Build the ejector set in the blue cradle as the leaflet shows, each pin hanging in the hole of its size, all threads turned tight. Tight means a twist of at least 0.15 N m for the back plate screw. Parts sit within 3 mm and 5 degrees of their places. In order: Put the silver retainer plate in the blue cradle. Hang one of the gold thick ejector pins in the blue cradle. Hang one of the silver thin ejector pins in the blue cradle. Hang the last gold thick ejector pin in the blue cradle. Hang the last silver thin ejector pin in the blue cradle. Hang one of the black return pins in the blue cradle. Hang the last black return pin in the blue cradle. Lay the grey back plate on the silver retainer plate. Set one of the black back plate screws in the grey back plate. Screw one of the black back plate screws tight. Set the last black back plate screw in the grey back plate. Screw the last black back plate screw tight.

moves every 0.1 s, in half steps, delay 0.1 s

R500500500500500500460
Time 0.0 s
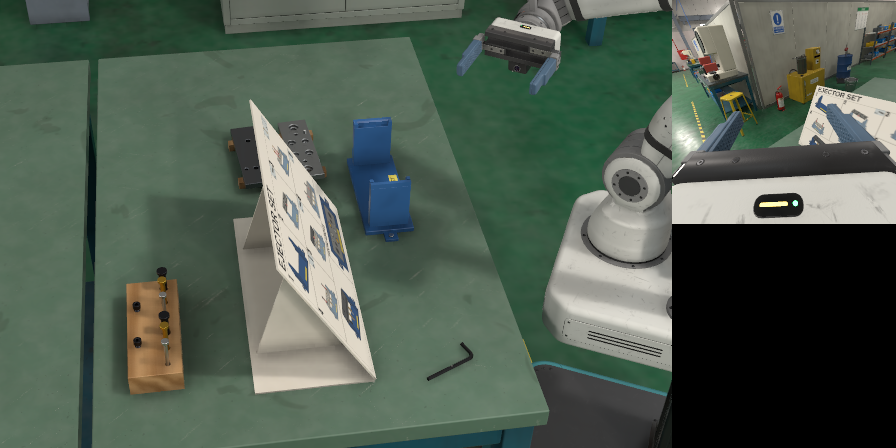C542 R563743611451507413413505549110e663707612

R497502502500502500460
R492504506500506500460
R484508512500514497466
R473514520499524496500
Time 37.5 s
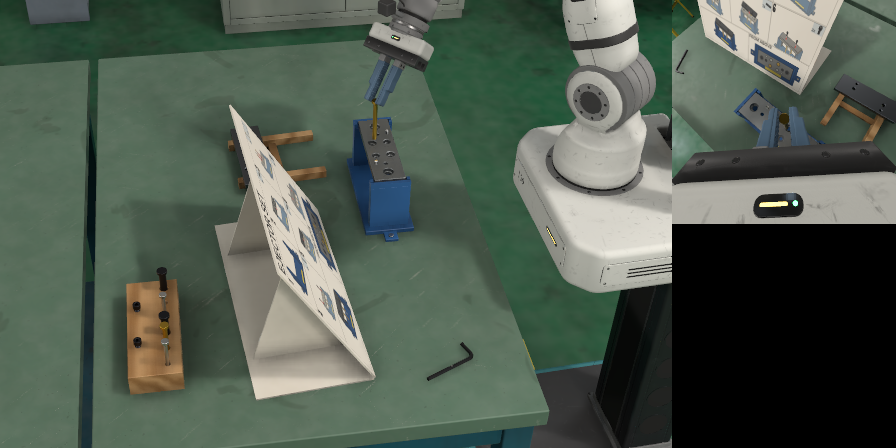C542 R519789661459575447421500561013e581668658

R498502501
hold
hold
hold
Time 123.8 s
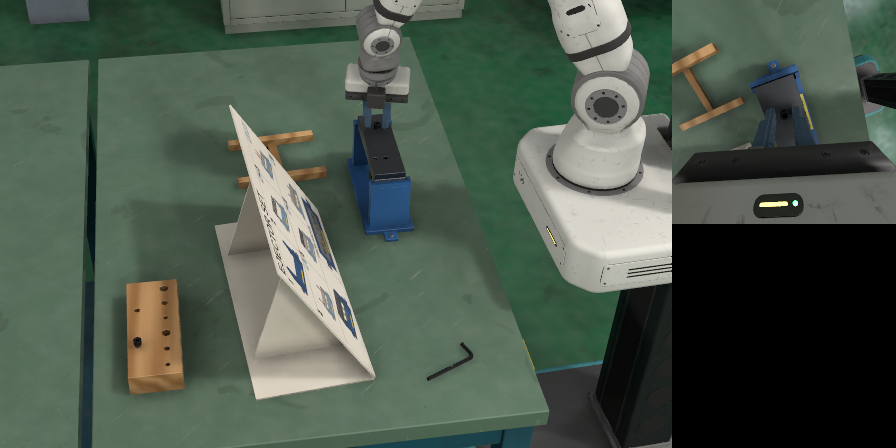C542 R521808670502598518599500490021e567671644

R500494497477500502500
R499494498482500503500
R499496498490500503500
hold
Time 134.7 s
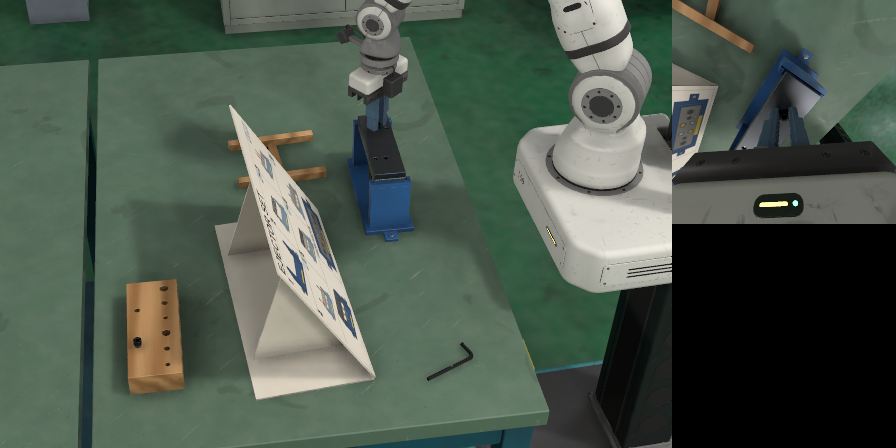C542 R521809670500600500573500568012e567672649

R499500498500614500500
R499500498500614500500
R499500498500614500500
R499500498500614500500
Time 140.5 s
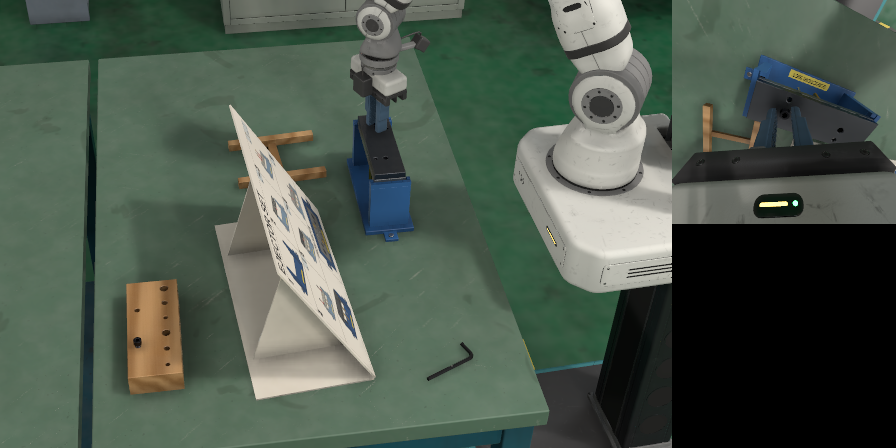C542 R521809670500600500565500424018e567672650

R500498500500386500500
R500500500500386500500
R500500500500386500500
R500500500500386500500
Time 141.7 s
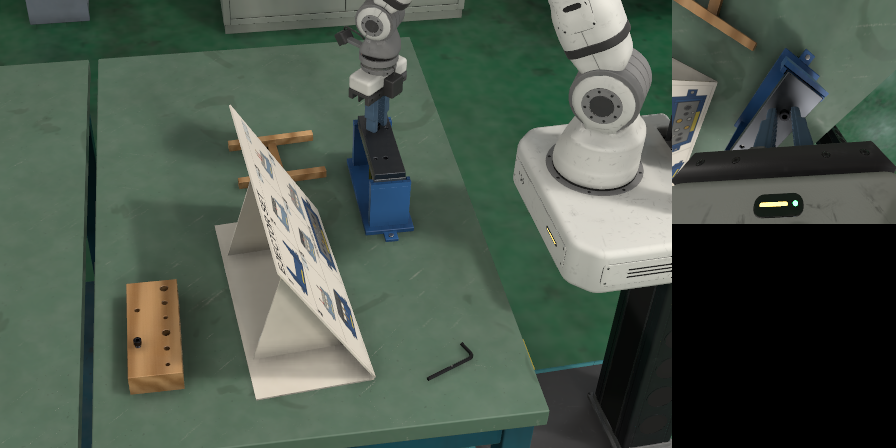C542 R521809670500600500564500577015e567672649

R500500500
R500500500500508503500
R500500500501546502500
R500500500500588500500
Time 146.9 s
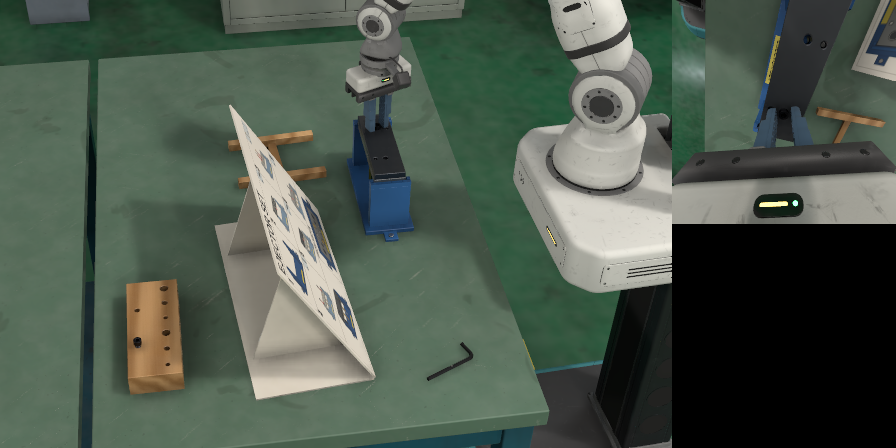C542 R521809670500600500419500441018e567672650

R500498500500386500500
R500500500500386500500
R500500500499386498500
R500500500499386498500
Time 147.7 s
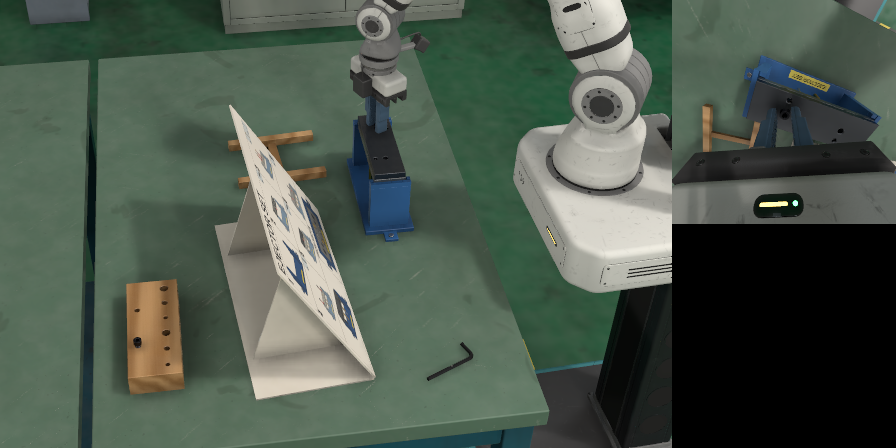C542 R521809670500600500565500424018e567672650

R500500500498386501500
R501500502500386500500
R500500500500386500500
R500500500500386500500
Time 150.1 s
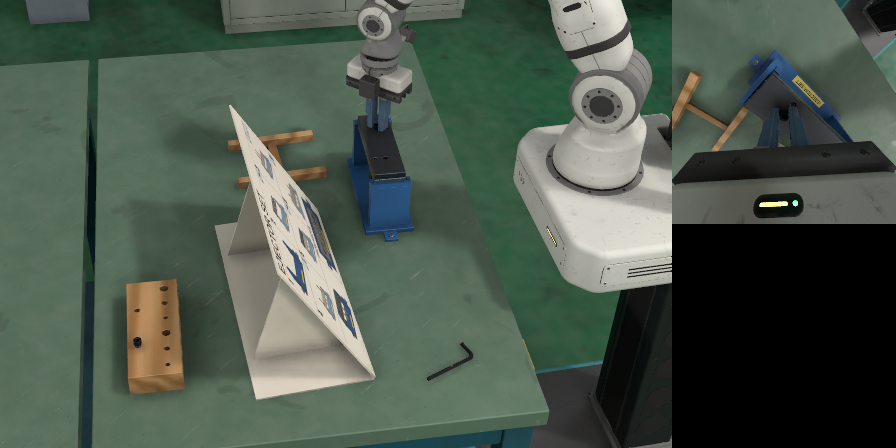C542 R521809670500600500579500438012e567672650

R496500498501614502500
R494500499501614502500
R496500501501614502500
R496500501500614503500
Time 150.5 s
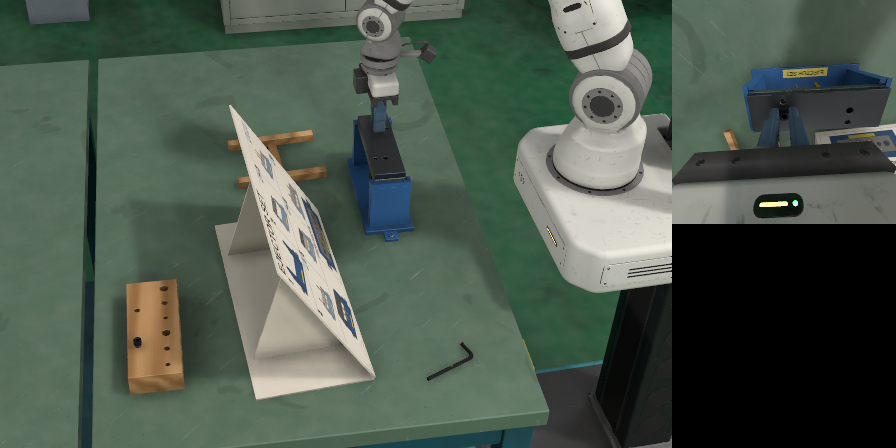C542 R521809670501600500508500400012e567672650

R496500501501614502500
R494500502501614502500
R495500504501614502500
R495500504501614502500
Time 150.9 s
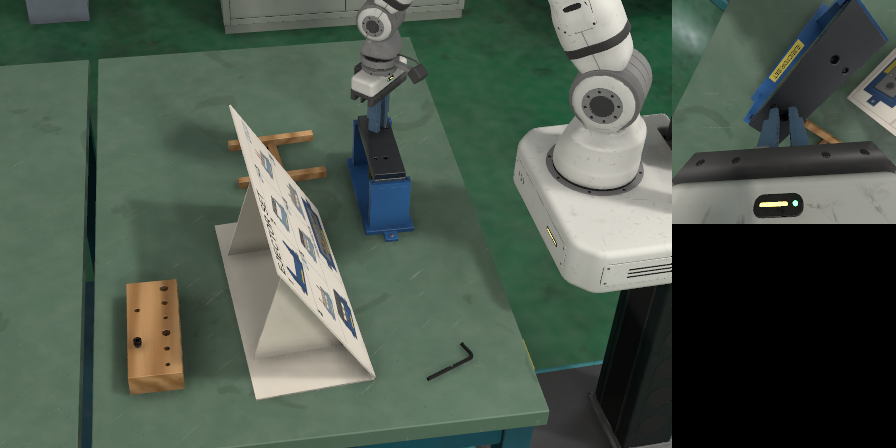C542 R521809669500600500433500426012e567672650

R495500504501614502500
R496500505503614500500
R498500504503614500500
R498500504503614500500
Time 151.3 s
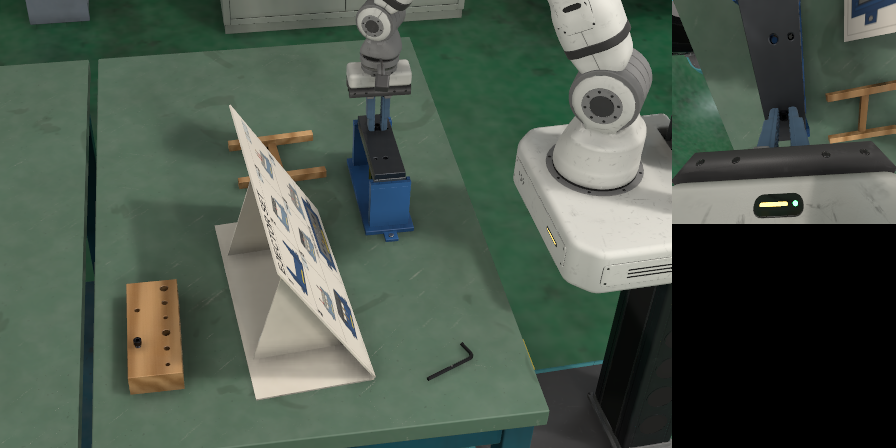C542 R521809669500600500400500499012e567672650

R498500504501614502500
R498500504501614502500
R500500503502614499500
R500500503502614499500
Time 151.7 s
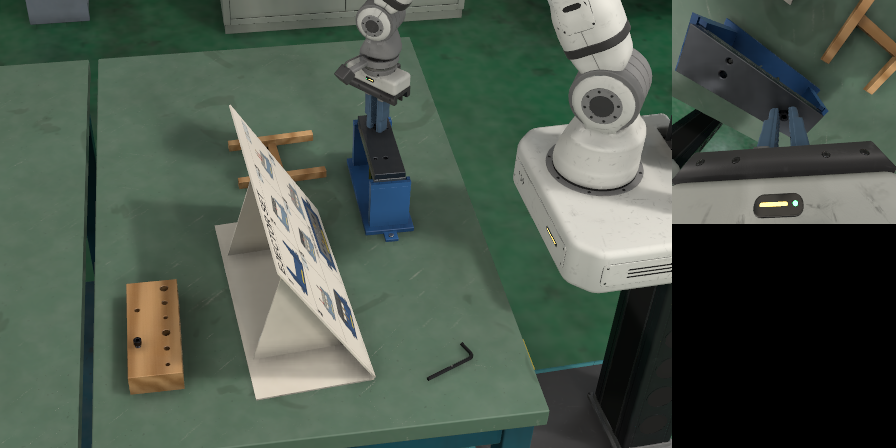C542 R521809669500600500431500573012e567672650

R500500503502614499500
R501500502501616502500
R501500502503590500500
R501500502502546499500
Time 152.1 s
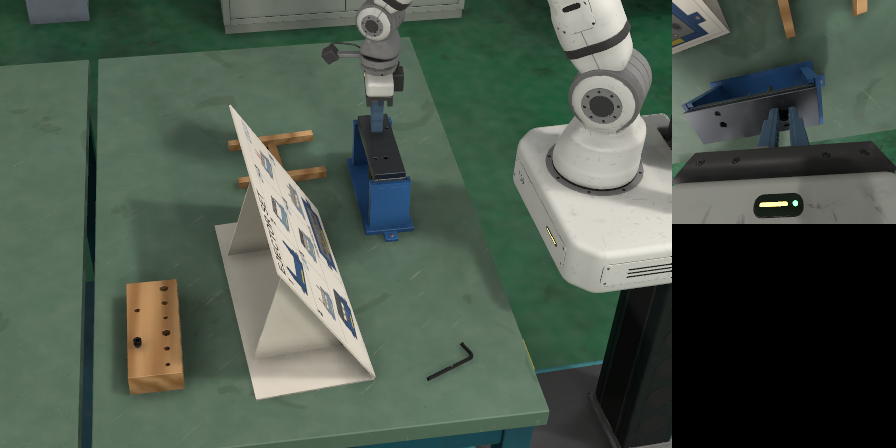C542 R521809670499600500506500600012e567672650

hold
hold
R500500500500500500510
R500500500500500500506
hold
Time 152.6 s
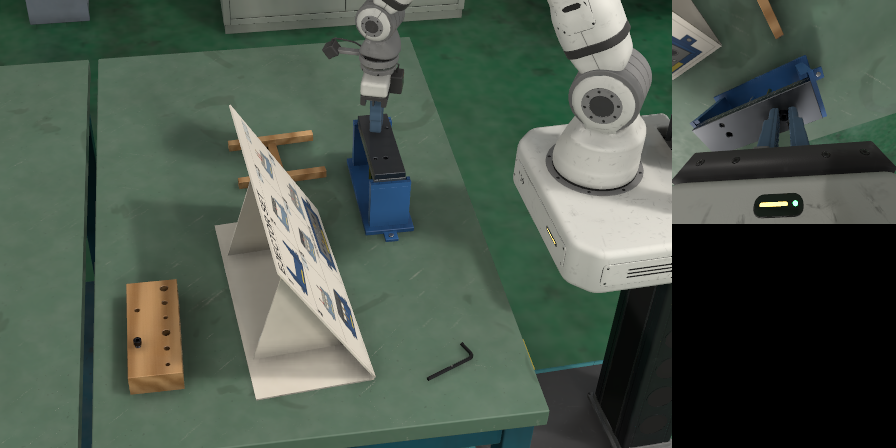C542 R521809670500600500517500598012e567672650

hold
R501500502500492500500
R501500502500454500500
R500500500500414500500
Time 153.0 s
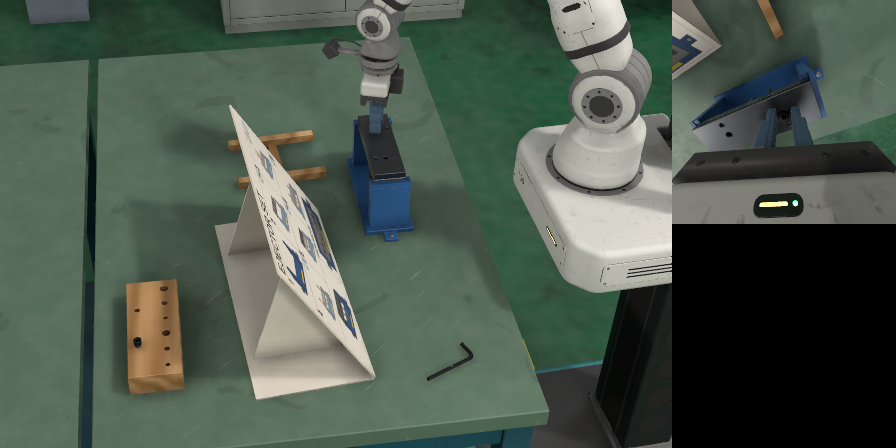C542 R521810670500600500515500599018e567672650

R499500498500392500500
R502498499498388501500
R502498499498388501500
R501500502500388500500
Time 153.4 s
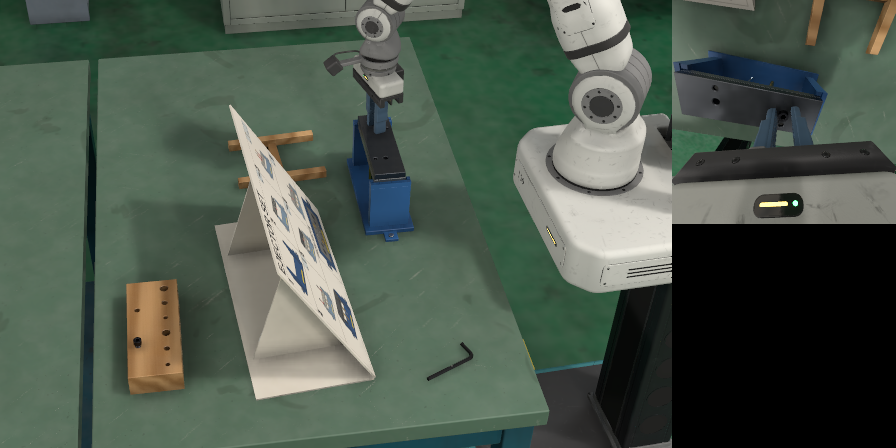C542 R521810670500600500448500586018e567672650

R498500501500388500500
R498500501500388500500
R500500500500388500500
R502500499500388500500
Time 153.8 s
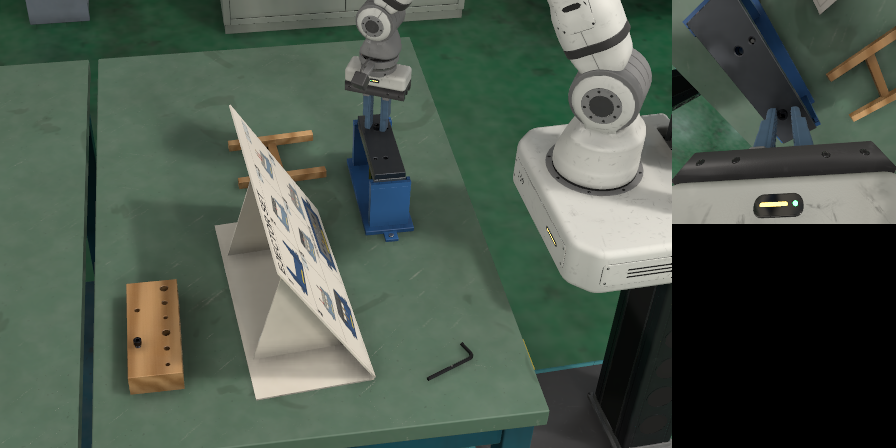C542 R521809670499600500402499522018e567672650

R500500500499388498500
R500500500499388498500
R500500500500388500500
R502500499500388500500
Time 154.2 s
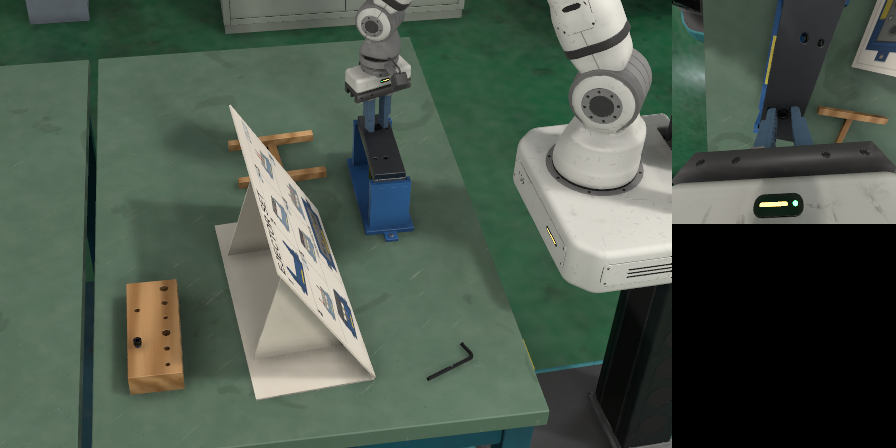C542 R521810670500600500417500445018e567672650

R500498500500388500500
R500498500500388500500
R500500500500388500500
R500500500500388500500
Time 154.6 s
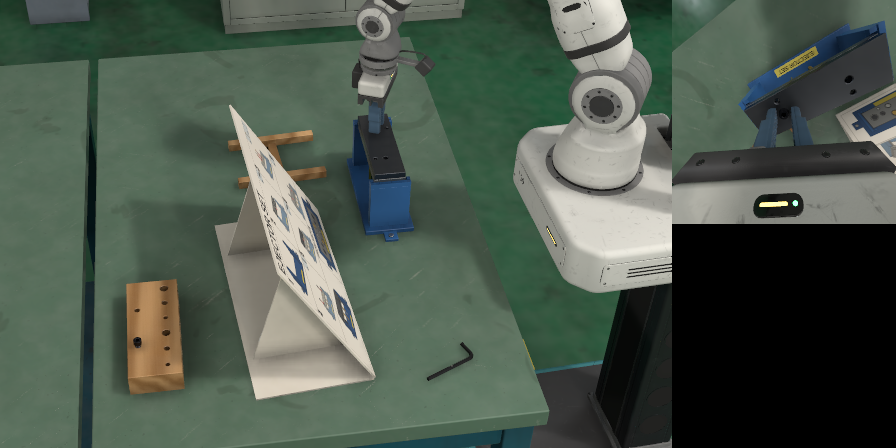C542 R521809670500600500483500402018e567672650

R500500500499388498500
R500500500499388498500
R500500500500388500500
R500500500498388501500
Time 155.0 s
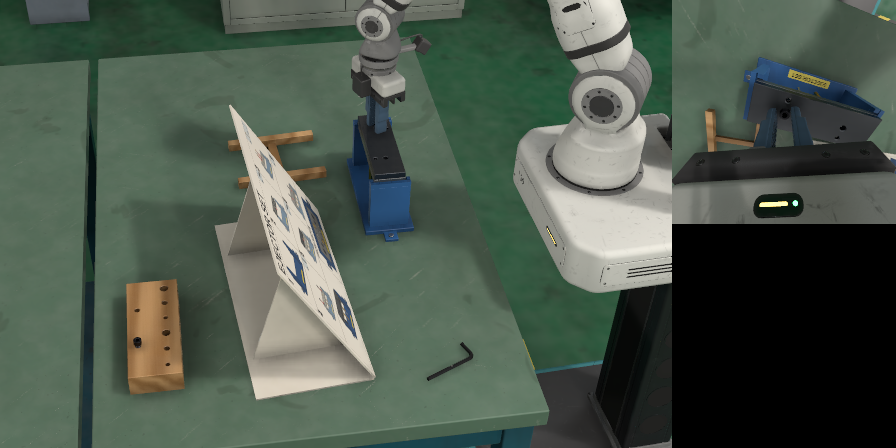C542 R521810670500600500559500419018e567672650

R501500502498388501500
R501500502500396500500
R500500500500432500500
hold
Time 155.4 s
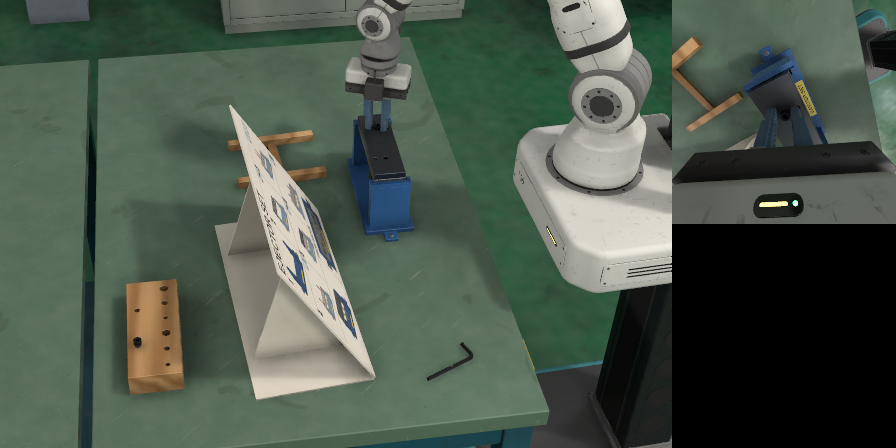C542 R521810670500600500599500485018e567672650

R500498500500496500500
R500498500500500500482
hold
R500500500
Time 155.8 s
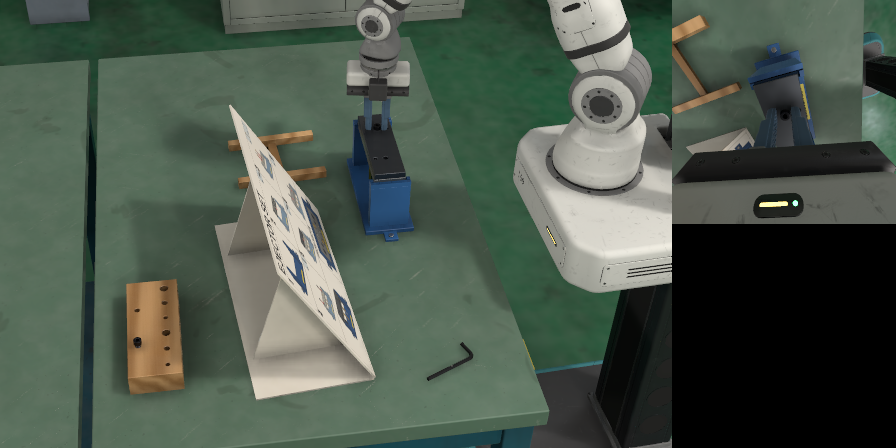C542 R521809670500600500600500497017e567672650

hold
R498500501501508502500
R498500501501546502500
R498500501500586500500
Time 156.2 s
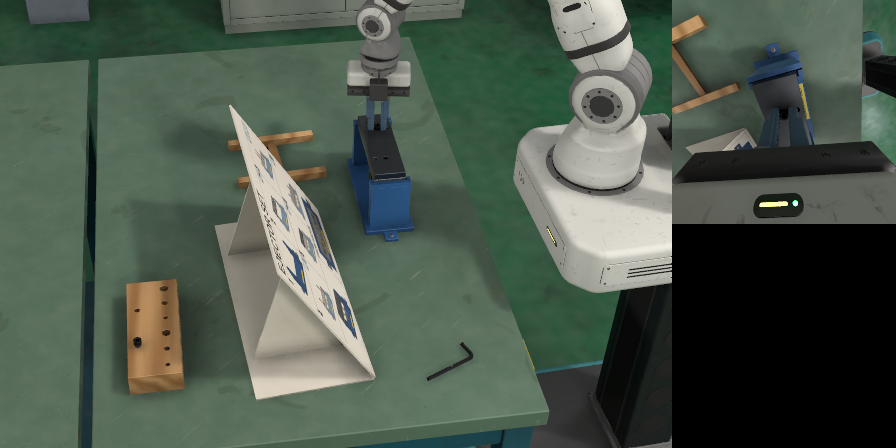C542 R521809670500600500600500495012e567672650

R498500501500608500500
R498500501500612500500
R498500501500612500500
R498500501502612499500
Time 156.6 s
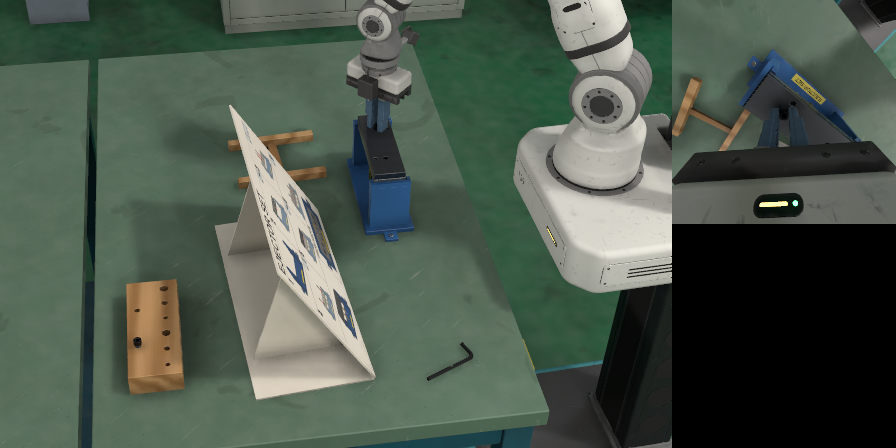C542 R521809670500600500574500433012e567672650

R498500501502614499500
R498500501500614500500
R498500501501612502500
R498500501501612502500
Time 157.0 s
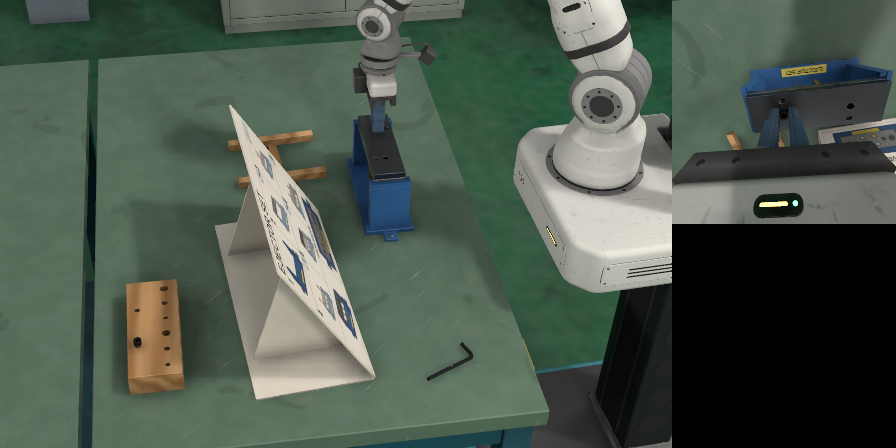C542 R521809670500600500502500400012e567672650

R498500501503614500500
R498500501500614500500
R498500501500612500500
R498500501500612500500
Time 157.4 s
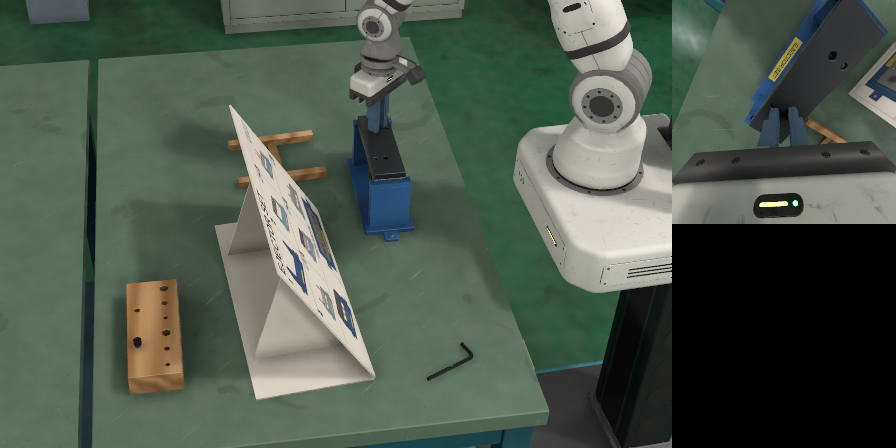C542 R521810670500600500429500430012e567672650

R498500501503612500500
R498500501503612500500
R498500501500612500500
R498500501500612500500
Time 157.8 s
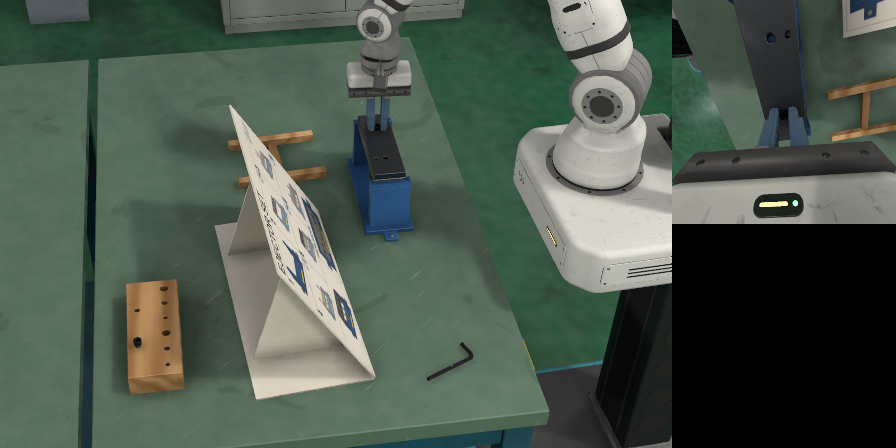C542 R521810670500600500400500502012e567672650

R498500501501614502500
R497500500501614502500
R497500500501612502500
R498500501500612500500
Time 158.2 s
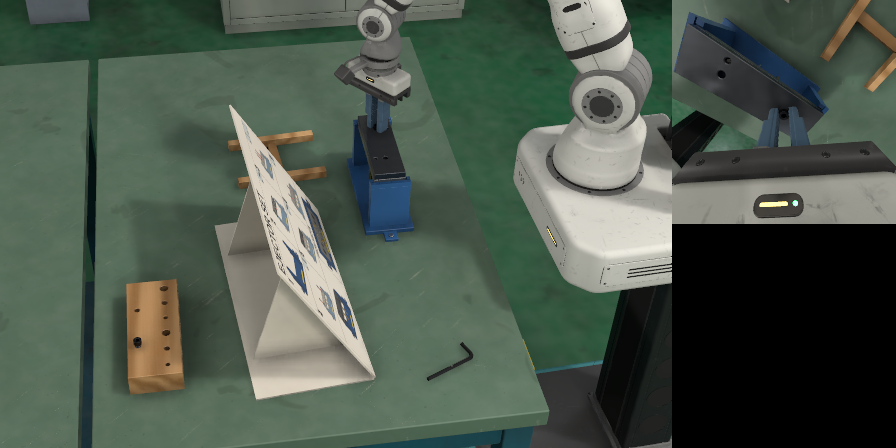C542 R521810670500600500433500574013e567672650

R498500501500614500500
R498500501500606500500
R500500503503568500500
R501500502502528499500
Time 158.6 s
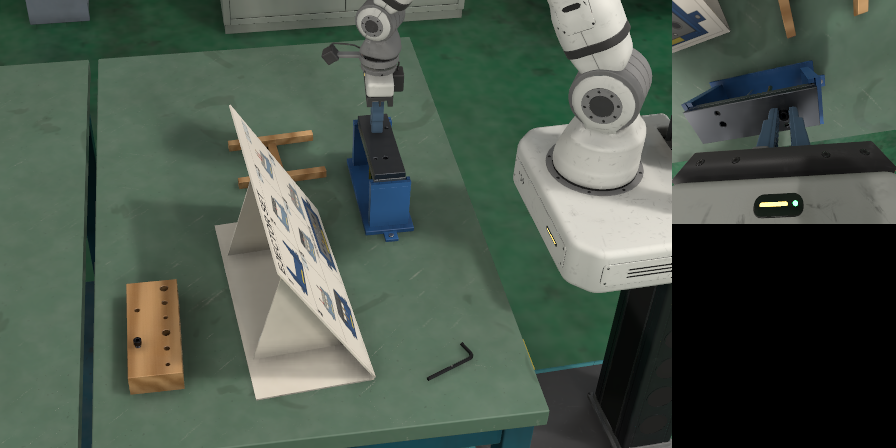C542 R521810670500600499505501600013e567672650

hold
R500500500500500500500
R500500500500498500510
R500500500500498500507
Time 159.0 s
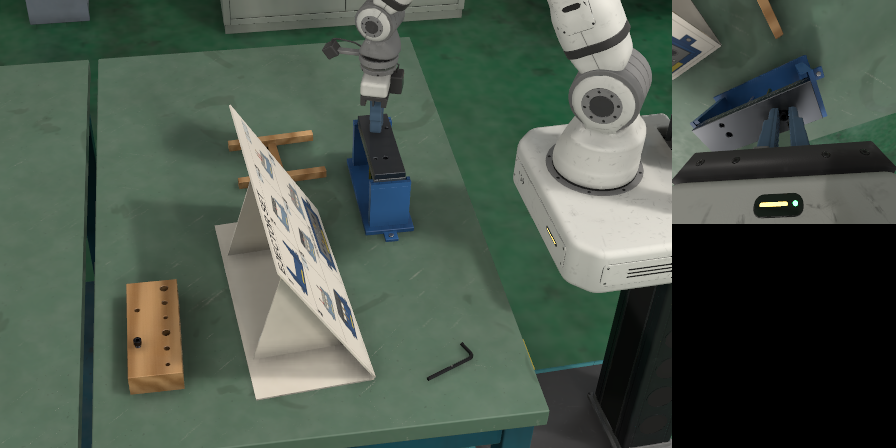C542 R521810670500600500517500598012e567672650

hold
hold
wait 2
R500488500
R500474500500498500500
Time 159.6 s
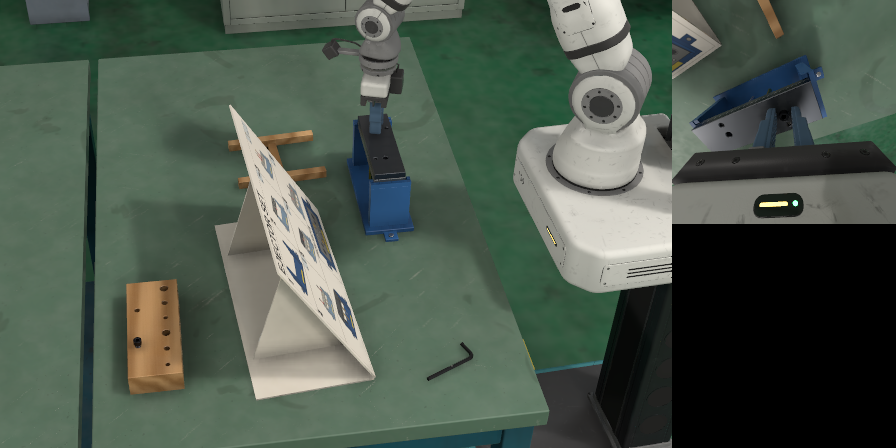C542 R521810670500600500517500599019e567672650

R492450493501484502500
R484436482502466503500
R469434468504440505500
R458442456504418505510
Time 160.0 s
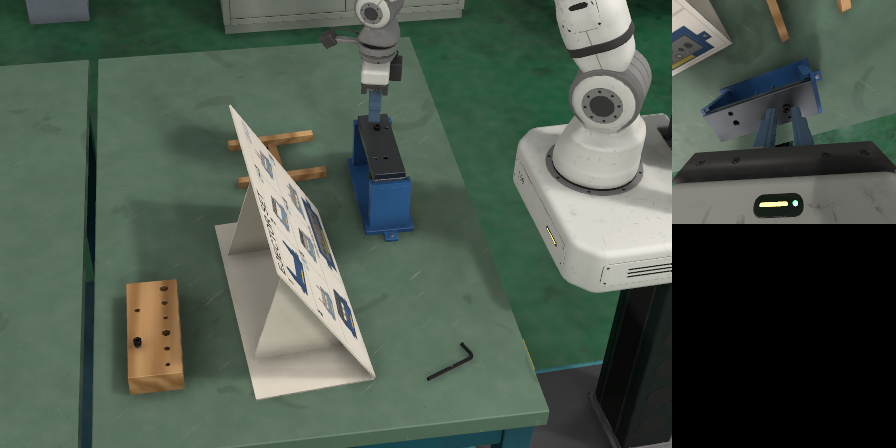C542 R519801668499600501505499600019e573668646

R453452453505408504500
R453460450506406505500
R453462450506406505500
R453464450506406505500
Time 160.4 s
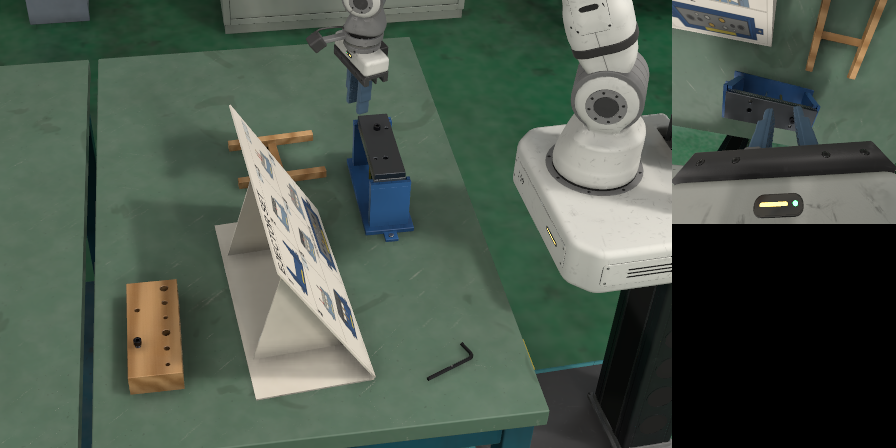C542 R510790658494600503445494584029e577665639

R452464451509408506500
R452462448509408506500
R452460448511408505500
R450462450511406505500
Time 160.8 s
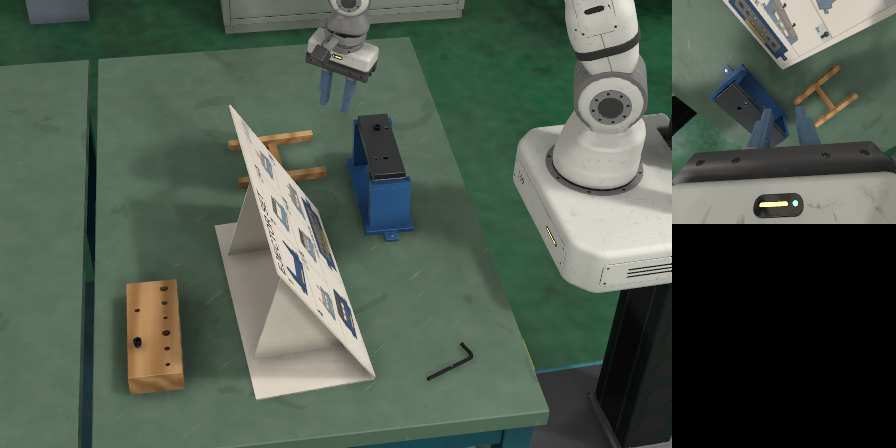C542 R500782648488599504406487531029e578664634

R450464450514406505500
R452462448515408507500
R451462447515408507500
R451462447516408505500
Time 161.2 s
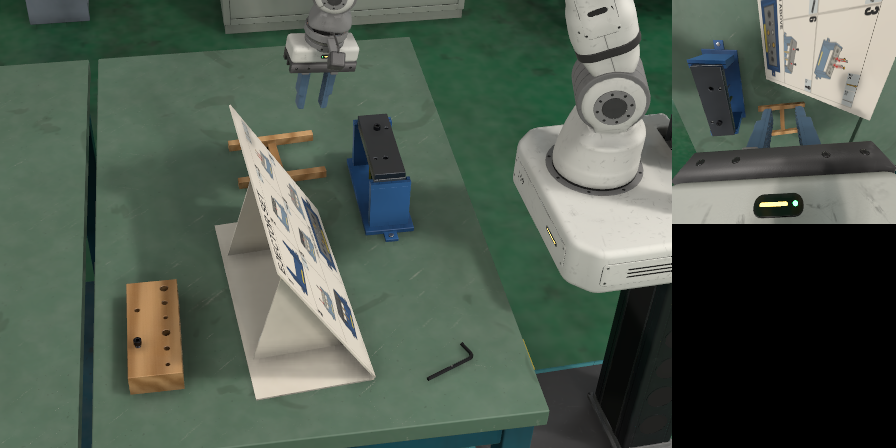C542 R490774637482598504408484464029e578664631

R451464447518408504500
R450466445519408506500
R450468445521408505500
R450470445521408505500
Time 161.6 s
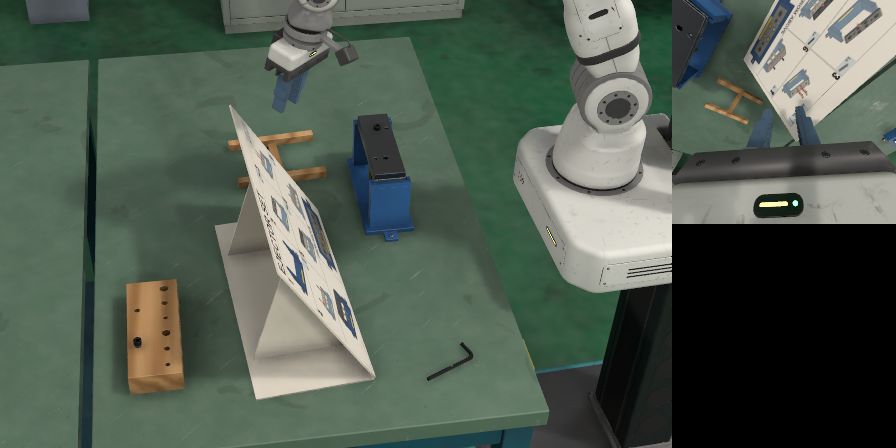C542 R480766625476597503451490413029e576665627

R449474444522408503500
R449476441524408505500
R449482441524408505500
R450488442525410504500
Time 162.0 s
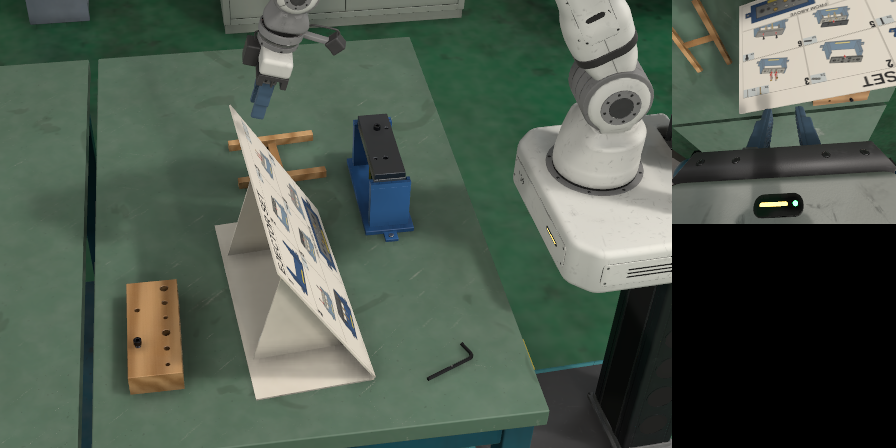C542 R469761614472596501515506401029e571668624

R451496440527410503500
R449502438527408503500
R449510438527408503500
R451518437527408503500
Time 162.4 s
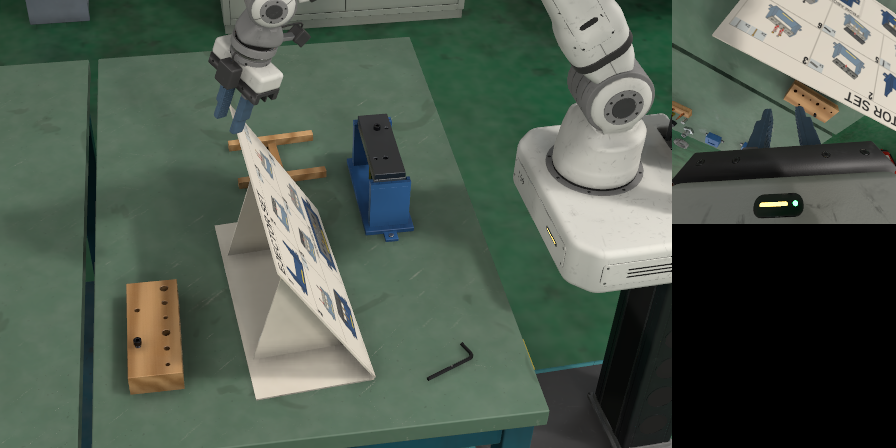C542 R459760601469595500572523434029e563672619

R451528437528408501500
R451536434530408500500
R451548434529408499500
R452558431527408500500
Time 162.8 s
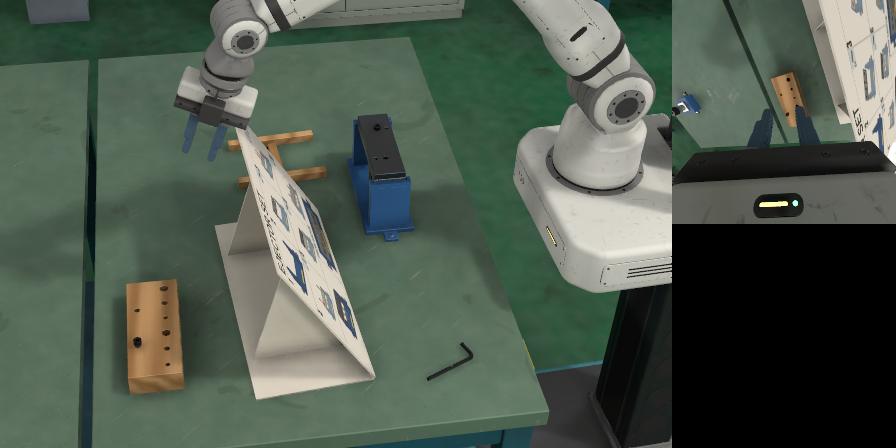C542 R448765587469595499595531498029e552681612

R452566431526410498500
R455572432527412500500
R454580434527414500500
R457584435524416499500
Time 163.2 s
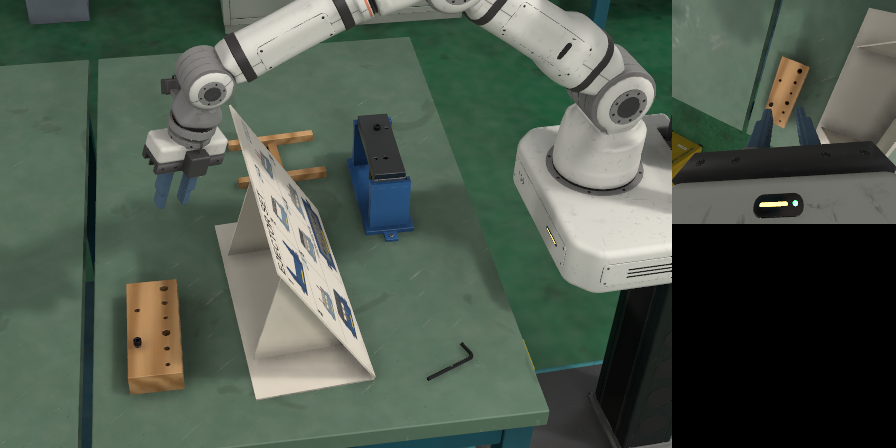C542 R438778573471596499575523561029e540695603

R458586436523420501500
R459588438520424503500
R463592446518432504500
R467594452515442504500
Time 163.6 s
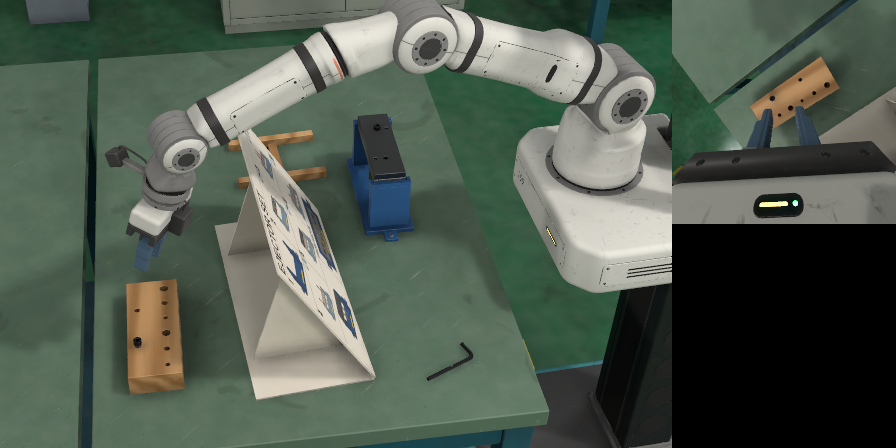C542 R429797560472596499528509596029e529715595

R477592465511456505500
R483582477506472505500
R493560490502486503500
R496536495501494502500
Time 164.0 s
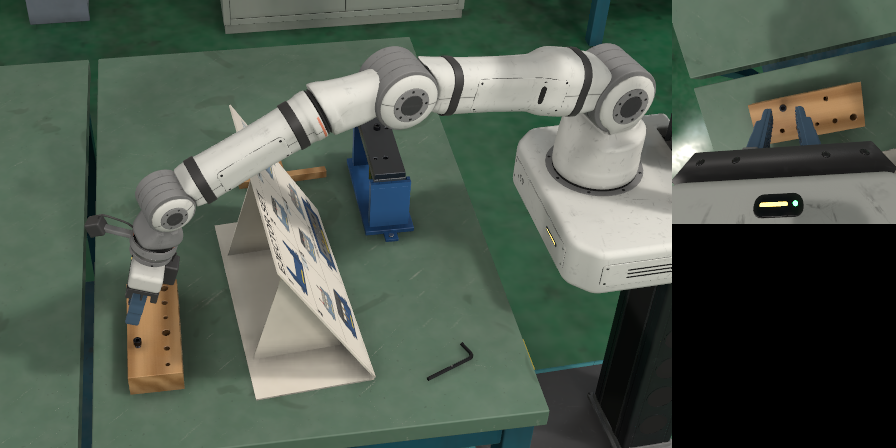C542 R424816552470595498495500600029e524734590

R500516500
hold
hold
hold
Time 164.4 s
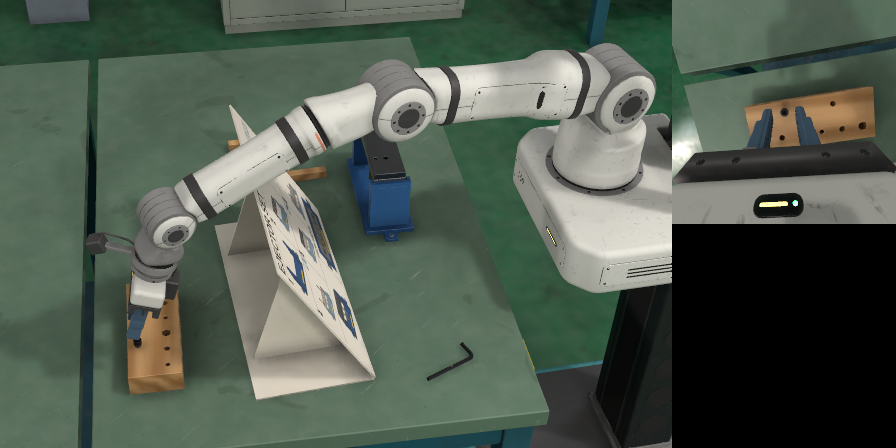C542 R424821551469595498492500600029e523738589

R500510500500500500492
R499520498
R500530497
R500530497
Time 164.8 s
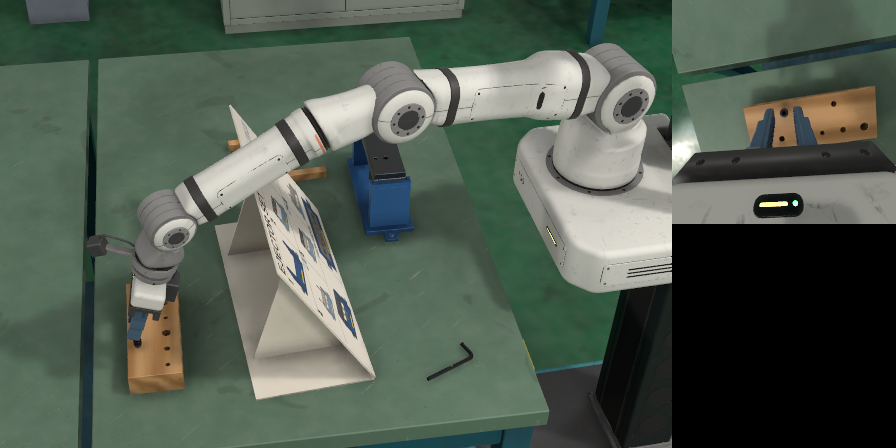C542 R424823551469595498493500600021e523740589

R500528500
R500524500
R501514502
hold
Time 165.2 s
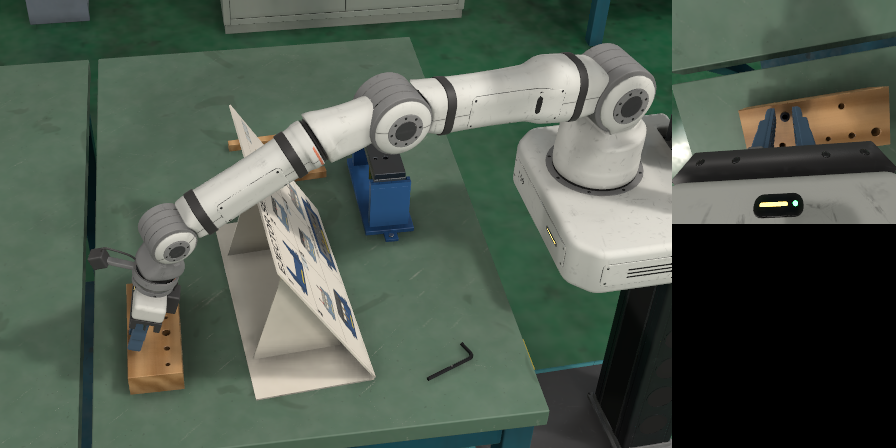C542 R424829551469595498493500600021e523744589

R500498500
R500498500500500500479
R500500500
hold
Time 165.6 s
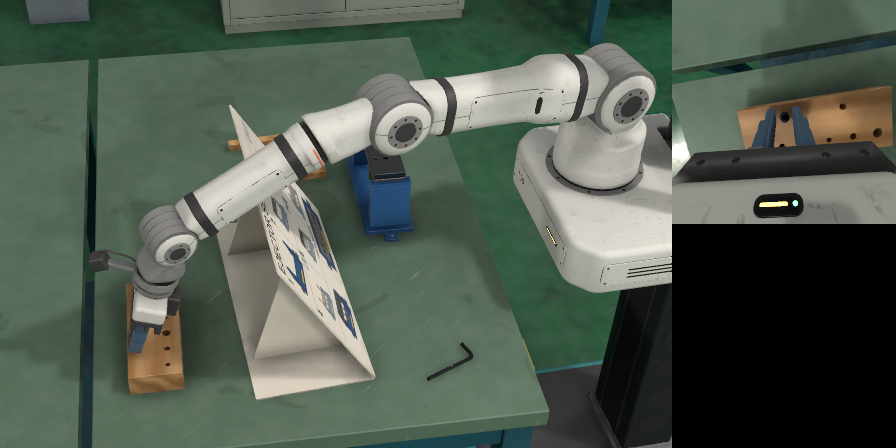C542 R424829551469595498493500600021e522744589

hold
hold
hold
hold
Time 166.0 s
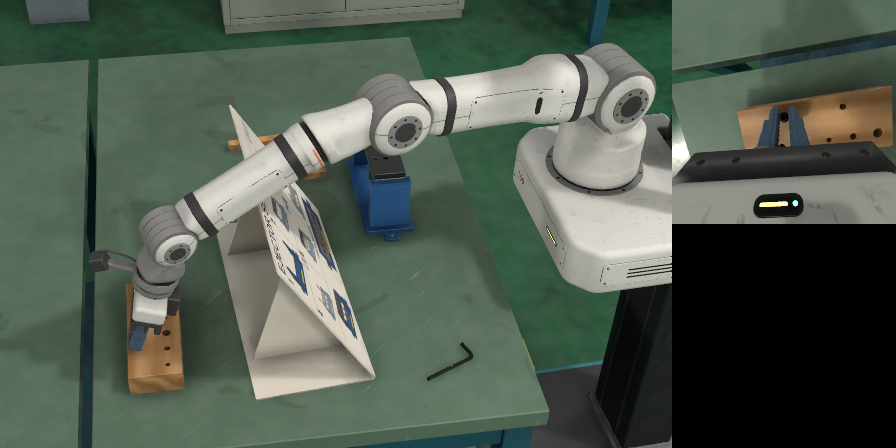C542 R424829551469595498493500600012e522744589

hold
R500488500
R500474500
R500448500
R503428500
R505406504500502500500
